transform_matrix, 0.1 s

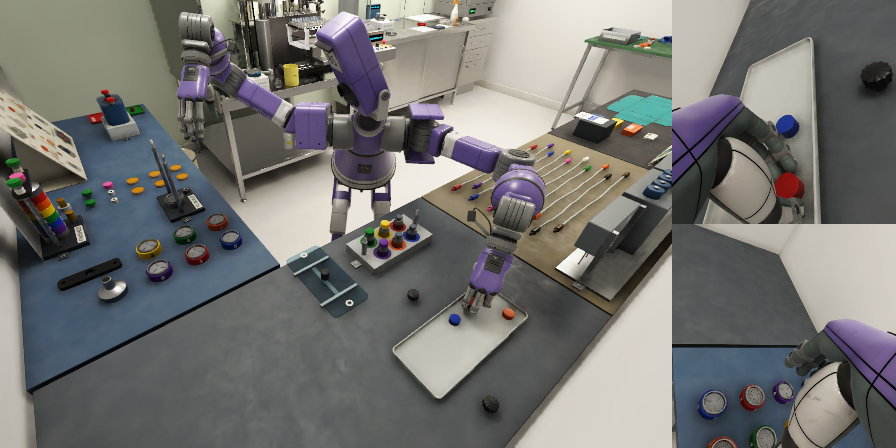R 402 -418 307, 0 0 -100, 100 0 0, 96, tips 15 -12 123, 21 106 124, 4 106 125, -13 107 122. L 674 254 19, 0 0 -100, -90 43 0, 23, tips 15 -28 125, 24 -67 125, 6 -66 125, -10 -40 66. Base. Camera 1198 -40 672, -77 -4 -64, -7 100 1
right matrix: 0.000 1.000 0.000 0.402 1.000 0.000 0.000 -0.418 0.000 0.000 -1.000 0.307; gripper: 0.096; thumb: 0.015 -0.012 0.123; index: 0.021 0.106 0.124; middle: 0.004 0.106 0.125; ring: -0.013 0.107 0.122
left matrix: -0.434 -0.901 0.001 0.674 -0.901 0.434 -0.002 0.254 0.001 -0.002 -1.000 0.019; gripper: 0.023; thumb: 0.015 -0.028 0.125; index: 0.024 -0.067 0.125; middle: 0.006 -0.066 0.125; ring: -0.010 -0.040 0.066
base: 0.000 0.000 0.000

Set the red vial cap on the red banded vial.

right matrix: 0.001 1.000 0.000 0.402 1.000 -0.001 0.000 -0.418 0.000 0.000 -1.000 0.307
left matrix: -0.435 -0.901 0.002 0.674 -0.901 0.435 -0.001 0.254 0.000 -0.002 -1.000 0.020; gripper: 0.017; thumb: 0.015 -0.031 0.124; index: 0.024 -0.063 0.125; middle: 0.006 -0.063 0.125
